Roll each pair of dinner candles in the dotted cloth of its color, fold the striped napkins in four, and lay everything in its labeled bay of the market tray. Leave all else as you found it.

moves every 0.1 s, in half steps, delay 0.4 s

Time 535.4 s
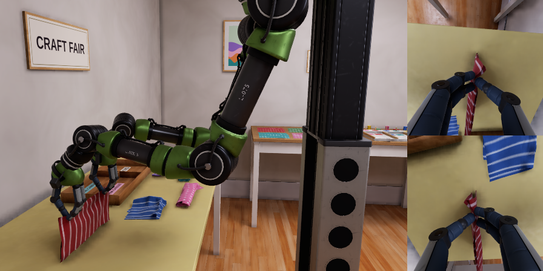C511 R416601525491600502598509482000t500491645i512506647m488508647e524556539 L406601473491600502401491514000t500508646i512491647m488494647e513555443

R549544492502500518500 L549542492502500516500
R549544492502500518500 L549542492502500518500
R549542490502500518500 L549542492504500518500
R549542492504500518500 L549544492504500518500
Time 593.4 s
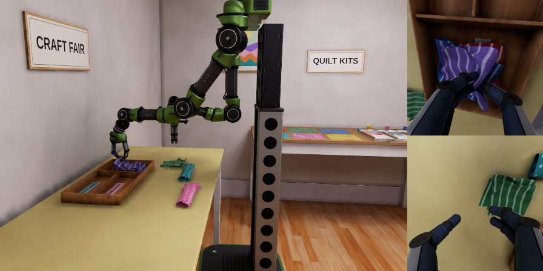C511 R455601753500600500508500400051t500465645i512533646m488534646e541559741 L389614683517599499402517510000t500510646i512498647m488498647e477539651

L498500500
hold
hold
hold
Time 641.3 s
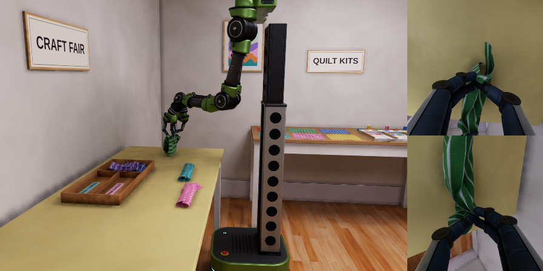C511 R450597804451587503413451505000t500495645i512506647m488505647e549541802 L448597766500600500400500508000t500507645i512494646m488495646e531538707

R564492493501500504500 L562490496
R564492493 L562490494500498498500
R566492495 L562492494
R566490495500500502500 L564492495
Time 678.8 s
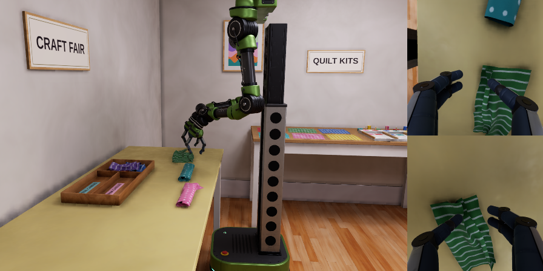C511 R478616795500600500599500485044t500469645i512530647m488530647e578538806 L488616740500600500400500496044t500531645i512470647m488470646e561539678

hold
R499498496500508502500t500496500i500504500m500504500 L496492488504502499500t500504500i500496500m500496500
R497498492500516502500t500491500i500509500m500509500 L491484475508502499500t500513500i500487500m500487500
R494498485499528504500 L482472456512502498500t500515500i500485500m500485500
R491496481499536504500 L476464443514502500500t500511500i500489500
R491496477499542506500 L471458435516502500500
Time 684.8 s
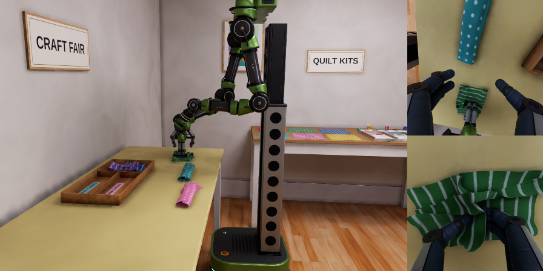C511 R465629768500600500499500400012t500485645i512515646m488514646e533537789 L470599708501599514401502489073t500546646i512455647m488455646e572538688

Rt500504500i500495500m500496500
Rt500499500i500495500m500495500
Ri500495500m500495500
Ri500494500m500495500
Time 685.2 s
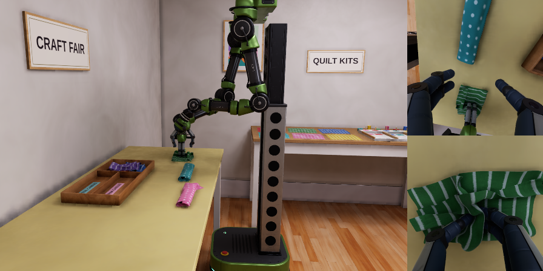C511 R465629768500600500499500400006t500488645i512511646m488510646e533537789 L470599708501599514401502490073t500546646i512455647m488455646e572538688

Ri500494500m500494500
Ri500498500m500496500
Rt500508497i500494497m500495497
Rt500515494i500490495m500491495
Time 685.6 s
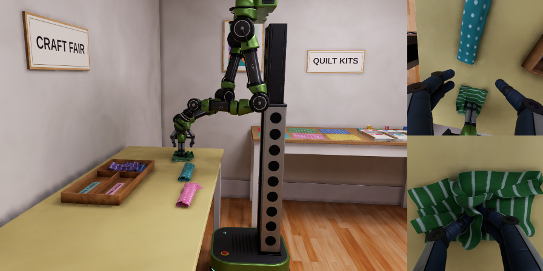C511 R465629768500600500499500400002t500488645i512508647m488507647e533537789 L470599708501599514401502489073t500546646i512455647m488455646e572538688

Rt500518492i500487493m500488493
Ri500488494
hold
Rm500489495
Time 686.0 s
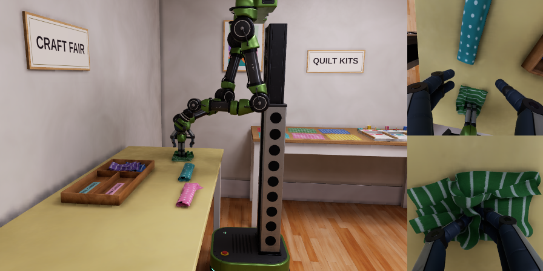C511 R465629768500600500499500400000t500488645i512505646m488503646e533537789 L470599708501599514401502489073t500546646i512455647m488455646e572538688

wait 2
R502492502 L500498502
R502478502500498502500 L501496504498500500500
R502456502501498504500 L501492508
R502438502501498504500 L503488510496502501500
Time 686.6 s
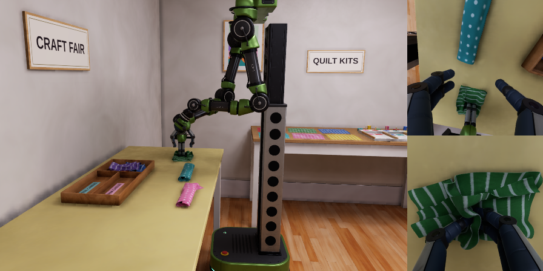C511 R465629768500600500499500400000t500489644i512504646m488502646e533537789 L470599708501599514401502490073t500546646i512455647m488455646e572538688

R501430504501498504500 L504486512
R499426506501494506500 L504486512496502501500
R499428510501486506500 L504486512
R498428512501478506500 L502488512498502500500
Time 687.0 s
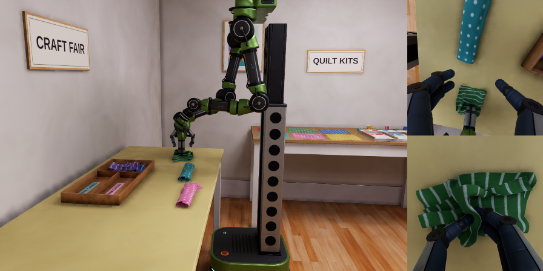C511 R465623768499600500500500400000t500490644i512504646m488503646e536538791 L470598709501599513401502490073t500546646i512455647m488455646e572538688

R496430517503474504500 L502488512498502500500
R493430521503472506500 L501488510496502501500
R491432523503470506500 L503486510496502501500
R489434526503470506500 L504486512
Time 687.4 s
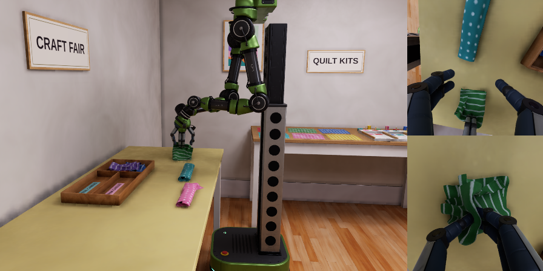C511 R464610770495600500507501400000t500490644i512504646m488503646e542540794 L470596711501599511400502491073t500546646i512455647m488455646e572538687

R487440526503468504500 L504486512498504500500
R487448524502464502500 L504488512498504500500
R487454522504462501500 L504488512
R485456522504462501500 L501488510496502501500
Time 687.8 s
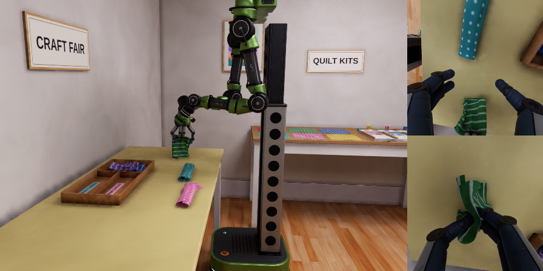C511 R462598773492600501524502403000t500490644i512504646m488503646e547540797 L470594712501600509400502492073t500546646i512455647m488455646e571538686

R485456522504462501500 L501486510
R485458524504460499500 L503486510496502501500
R483458524504460499500 L504486512
R481458525504460499500 L504488512496502501500
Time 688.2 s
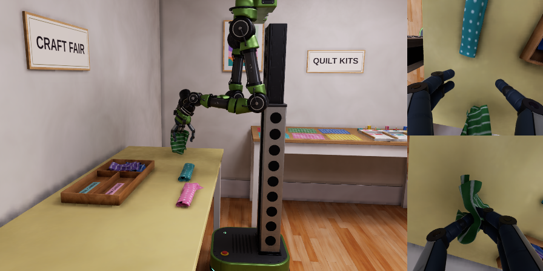C511 R460590777491600501545504411000t500490644i512504646m488503646e550541799 L471592714501600508400501494073t500546646i512455647m488455646e570538685

R481458525502462502500 L504488512
R481458523502462502500 L503488510496502501500
R481458523504462501500 L501486510
R479458521504460501500 L501486510498504500500
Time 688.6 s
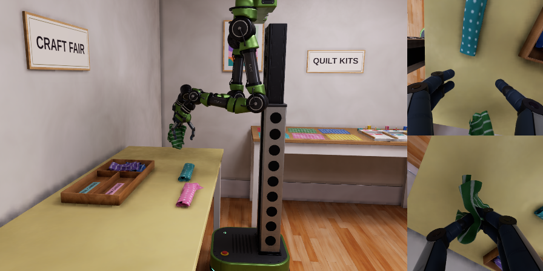C511 R456582782492600501565506424000t500490644i512504646m488503646e551541800 L471589716501600506400501495073t500546646i512455647m488455646e569538685

R476460519504460499500 L502486512498504500500
R476462519504462499500 L504488512496504501500
R474462518502462500500 L502488512
R474464516502462500500 L503488510
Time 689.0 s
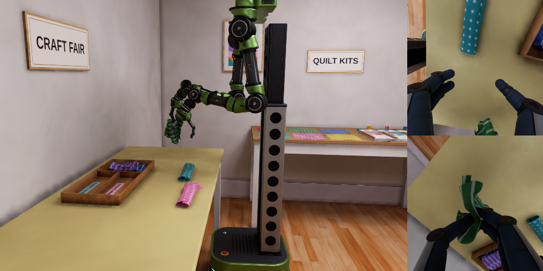C511 R453576785491600501579507439000t500490644i512504646m488503646e552541801 L471588717501600504400501496073t500546646i512455647m488455646e568538684

R474464516502460500500 L503486510498502500500
R474464516504460499500 L503486510496502501500
R474466514504464499500 L501488510
R478470513502470500500 L503490508498502500500
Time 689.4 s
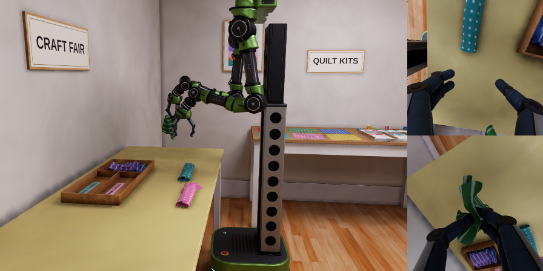C511 R448570788492600501591508459000t500491644i512504646m488503646e550541801 L471585719500600502400500498073t500546646i512455647m488455646e567539684

R485478510502476498500 L503492506
R491484507500484500500 L503494504
R496492503
R500496500500496500500 L502498502
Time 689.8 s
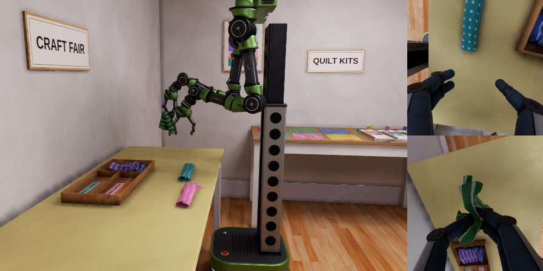C511 R444564791492600501598508481000t500491644i512504646m488503646e545540800 L471583721500600501400500499073t500546646i512455647m488455646e566539684

R502498500
R502498500
hold
hold
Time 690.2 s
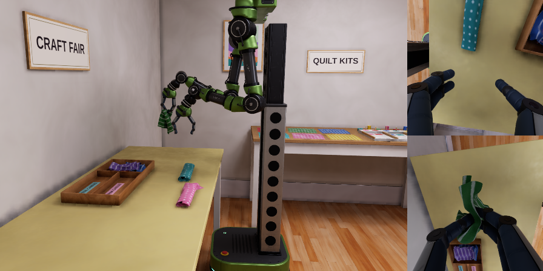C511 R442561792493600500599507490000t500491644i512504646m488503646e543540800 L471583722500600501400500499073t500546646i512455647m488455646e565539684

hold
hold
hold
hold
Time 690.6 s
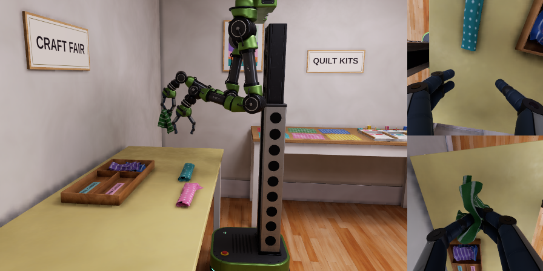C511 R442561792493600500599507491000t500491644i512504646m488503646e542540800 L471583722500600501400500499073t500546646i512455647m488455646e565539684

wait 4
B500504500
B501511500
B502520500
L501500494500500500500 B503528500
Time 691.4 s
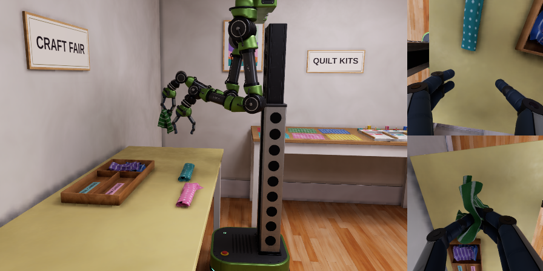C511 R442561792493600500599507491000t500491644i512504646m488503646e542540800 L471583722500600501400500499073t500546646i512455647m488455646e565539684

B504536500
B505543500
B505549500
B505554500
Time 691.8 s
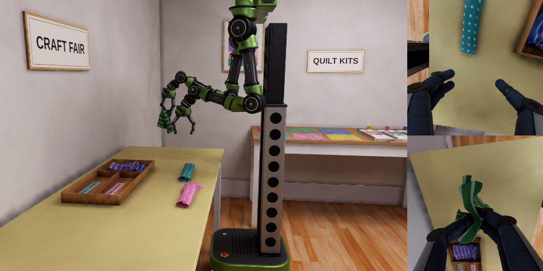C511 R441562787493600500599507490000t500491644i512504646m488503646e542540796 L470582717500600500400500499073t500546646i512455647m488455646e565539679

B506559500
B507563500
L501500496 B507565500
B507566500
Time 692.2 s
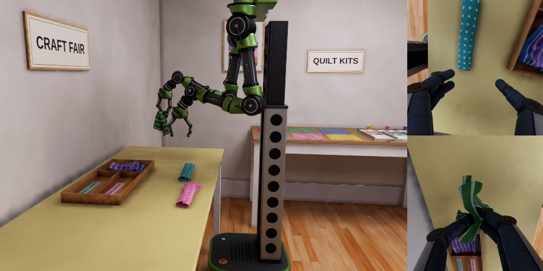C511 R437561767493600500599507491000t500491644i512504646m488503646e538540778 L467583697500600500400500499073t500546646i512455647m488455646e561539662

B507567500
B507567500
B507566500
B507563500
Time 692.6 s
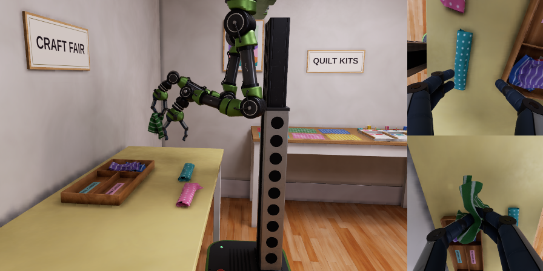C511 R432561736493600500599507491000t500491644i512504646m488503646e533540745 L462583666500600500400500499073t500546646i512455647m488455646e556539628

B506559500
B506555500
B505550500
B505544500
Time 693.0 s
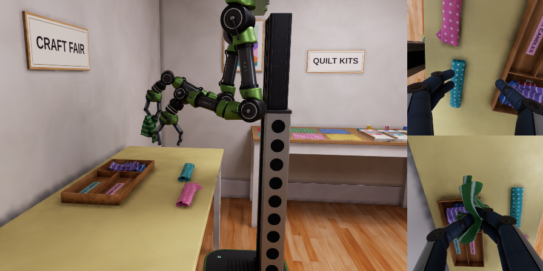C511 R428561711493600500599507491000t500491644i512504646m488503646e529540723 L457583641500600500400500499073t500546646i512455647m488455646e552539607

B504537500
B503529499
B502521499
B501513500
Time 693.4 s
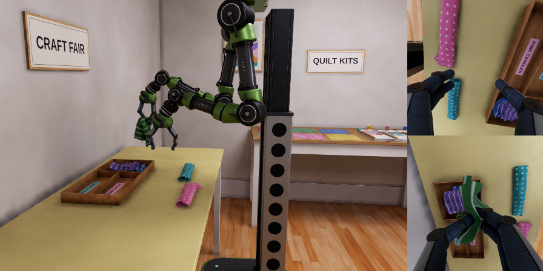C511 R424561688493600501599507491000t500491644i512504646m488503646e525540699 L453583618500600500400500499073t500546646i512455647m488455646e548539583

B500506501
hold
hold
hold
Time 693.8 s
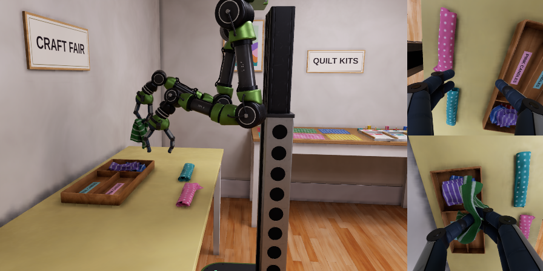C511 R422561676493600501599507490000t500491644i512504646m488503646e523540685 L451583606500600500400500499073t500546646i512455647m488455646e545539568

hold
hold
hold
hold
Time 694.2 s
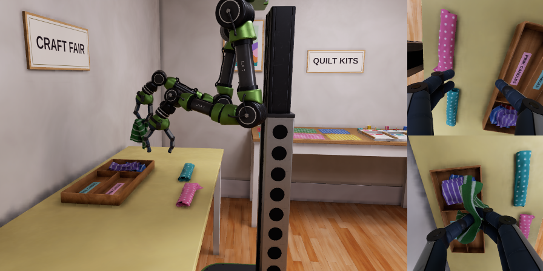C511 R422561677493600500599507491000t500491644i512504646m488503646e523540685 L452583606500600500400500499073t500546646i512455647m488455646e546539568

R502506502e500508500 L502506502e500508500
R502522502e500524500 L502522502e500524500
R502542502e500540500 L502542500e500540500
R502558500e502550500 L502558500e500550500
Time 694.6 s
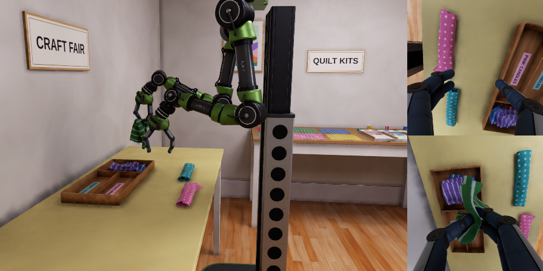C511 R422561676493600500599507491000t500491644i512504646m488503646e523540685 L451583606500600500400500499073t500546646i512455647m488455646e546539568

R502560500e504552499 L502560500e500552500
R502556500e502552500 L502556500e500552500
R504550499e500552500 L502552500e500552500
R504548499e498552500 L502548500e500552500
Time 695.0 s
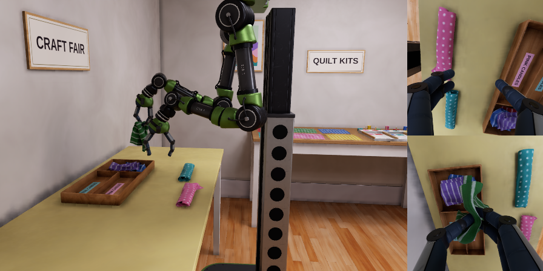C511 R422566676493600500599507491000t500491644i512504646m488503646e523543685 L452588606500600500400500499073t500546646i512455647m488455646e546542568

R504536499e494550499 L502536500e498552500
R502520500 L502520500
hold
hold
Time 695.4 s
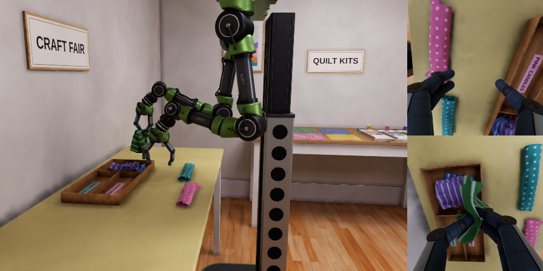C511 R422576676493600500599507490000t500491644i512504646m488503646e523552685 L451598606500600500400500499073t500546646i512455647m488455646e546551568

hold
hold
hold
hold
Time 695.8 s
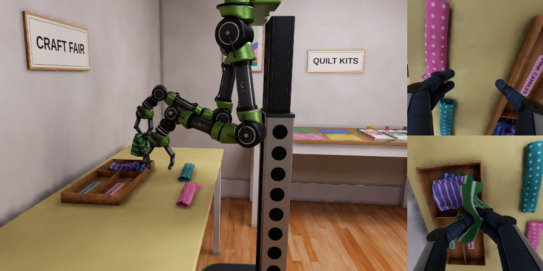C511 R422580676493600500599507491000t500491644i512504646m488503646e523559685 L451601606500600500400500499073t500546646i512455647m488455646e546558568

hold
hold
R502500500
R500508502
R501520504
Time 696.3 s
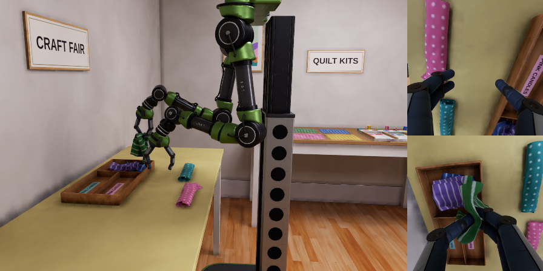C511 R422580676493600500599507491000t500491644i512504646m488503646e523559685 L451602606500600500400500499073t500546646i512455647m488455646e546558568

R497534506500500498500
R495546509
R493552509499500496500
R491554509499502496500
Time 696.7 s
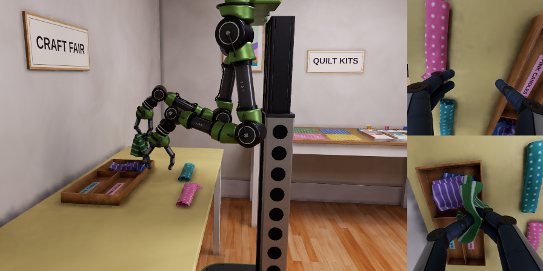C511 R422581676493600500599507491000t500491644i512504646m488503646e523559685 L451601606500600500400500499073t500546646i512455647m488455646e546558568

R485552508501502494500
R477550507501500492500
R468544504499500490500
R460540505499500490500
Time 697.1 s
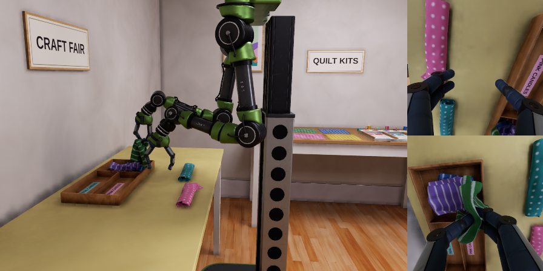C511 R420590678495600500599505490000t500491644i512504646m488503646e523559685 L451601606500600500400500499073t500546646i512455647m488455646e546558568

R456536504498500488500
R454534504500500488500
R454532504501500490500
R454532504499500492500
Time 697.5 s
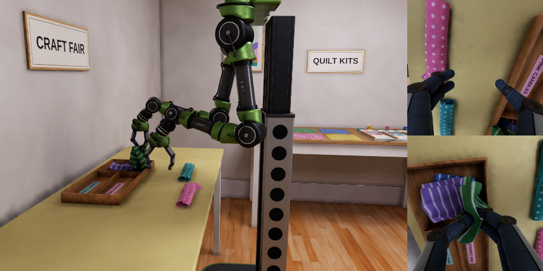C511 R415598679501600500599499490000t500491644i512504646m488503646e517558685 L451601606500600500400500499073t500546646i512455647m488455646e546558568

R456532504499500492500
R456532504499502492500
R456532504499502494500
R454532504499502494500
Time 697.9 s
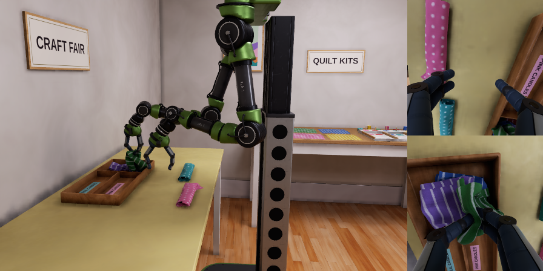C511 R408604680508600500599492490000t500491644i512504646m488503646e509555684 L451602606500600500400500499073t500546646i512455647m488455646e546558568

R454532504499500494500
R454530504501500494500
R456526504501500496500
R462522503499500496500
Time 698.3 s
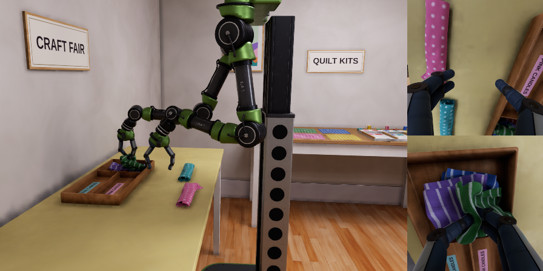C511 R400610680512599499599487489000t500491644i512504646m488503646e498552684 L451602606500600500400500499073t500546646i512455647m488455646e546558568

R472514504
R482508502
R492504501
R496500501
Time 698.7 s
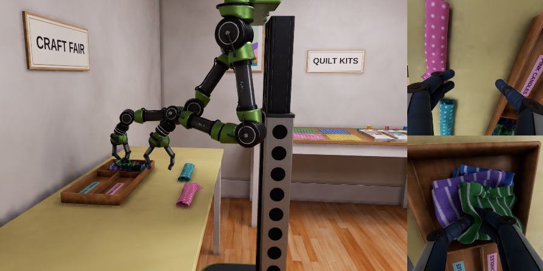C511 R392615681517599499598483489000t500491644i512504646m488503646e487546684 L451602606500600500400500499073t500546646i512455647m488455646e546558568

hold
hold
hold
R502500500t500513494
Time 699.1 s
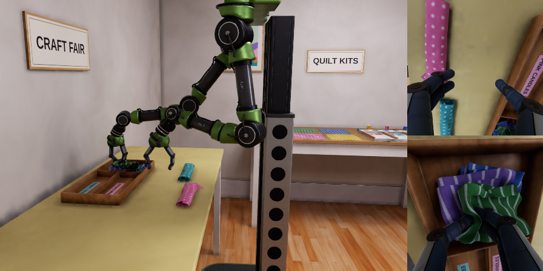C511 R388617681517598499598483489000t500491644i512504646m488503646e481542684 L451602606500600500400500499073t500546646i512455647m488455646e546558568

R502502500t500505497i500498498m500498498
R500502500t500490500i500514500m500515500
Rt500480502i500523501m500522501
R496494501500500502500t500477502i500526501m500526501
R494488501501500504500t500485502i500517501
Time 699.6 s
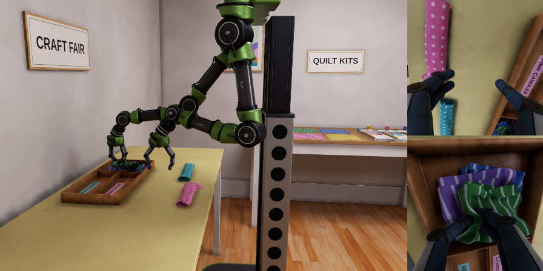C511 R388617681517598499598483489000t500491644i512504646m488503646e481542684 L451602606500600500400500499073t500546646i512455647m488455646e546558568

R488482502501500508500t500494500m500509500
R484480502501500510500
R482476500502500512500
R484470500502500512500
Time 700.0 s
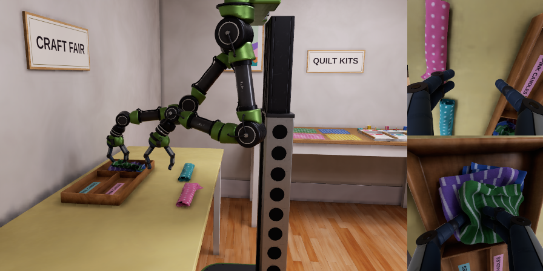C511 R388617681517599499598483489036t500472646i512525647m488524647e480541684 L451602606500600500400500499073t500546646i512455647m488455646e546558568

R490466501502502514500
R496466503500502512500
R506466503500502512500
R513468504499502510500
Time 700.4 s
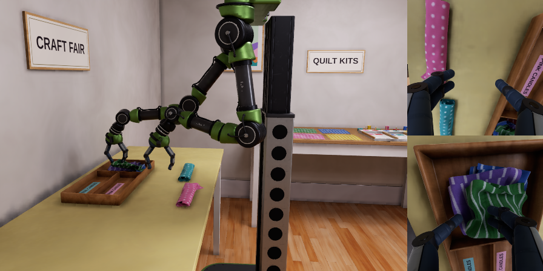C511 R384614682511599499599489489044t500469646i512530647m488529647e481542684 L451602606500600500400500499073t500546646i512455647m488455646e546558568

R519470508501504508500
R523472509501504506500
R525474509501506506500
R525476509
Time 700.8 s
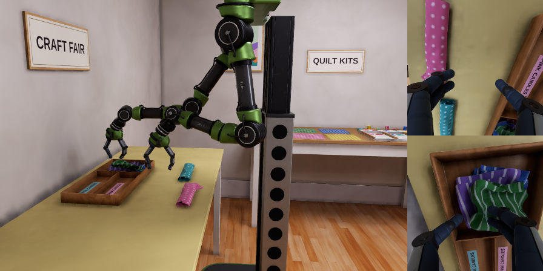C511 R384608682503600500599497488044t500469645i512530647m488529647e486545684 L451602606500600500400500499073t500546646i512455647m488455646e546558568

R525478507501504504500
R523480507501504504500
R517484506
R511488505500502502500
